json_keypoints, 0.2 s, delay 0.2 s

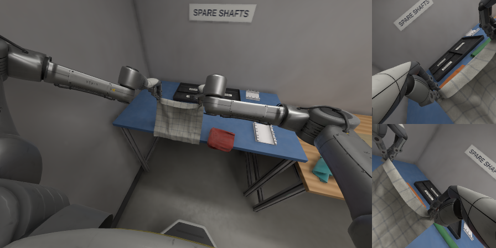R 696 51 219, 20 -1 -98, 92 34 18, 0, tips 20 58 129, 27 61 136, 5 57 135, -11 53 132. L 705 302 220, 20 -1 -98, -96 21 -20, 0, tips 17 -43 134, 26 -54 136, 5 -51 135, -11 -51 132. Base. Head 12 46. Camera 136 19 634, 68 14 -72, 21 -98 0
{"right": {"points": [672.2, 51.2, 337.0, 686.7, 47.1, 217.6, 705.1, 53.9, 221.2], "thumb": [20.1, 57.6, 129.1], "index": [26.8, 61.1, 136.1], "middle": [5.2, 57.1, 135.2], "ring": [-10.9, 53.0, 131.6]}, "left": {"points": [681.2, 303.3, 337.6, 695.9, 304.2, 218.1, 715.1, 300.0, 222.1], "thumb": [17.4, -43.1, 133.6], "index": [25.6, -53.7, 135.6], "middle": [5.2, -51.2, 135.5], "ring": [-11.1, -51.5, 131.6]}, "base": [0.0, 0.0, 0.000], "head": [0.209, 0.802]}

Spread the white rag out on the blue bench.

{"right": {"points": [701.4, 49.9, 311.9, 713.6, 45.9, 192.1, 732.1, 52.8, 195.5], "thumb": [22.1, 81.1, 114.3], "index": [20.4, 36.7, 123.9], "middle": [6.2, 46.7, 129.5], "ring": [-10.9, 52.9, 131.6]}, "left": {"points": [710.6, 301.7, 312.3, 723.2, 303.1, 192.5, 742.4, 298.9, 196.2], "thumb": [22.2, -80.2, 113.5], "index": [18.3, -29.2, 123.1], "middle": [5.5, -39.4, 128.5], "ring": [-11.1, -52.5, 131.6]}, "base": [-0.1, -0.2, 0.000]}
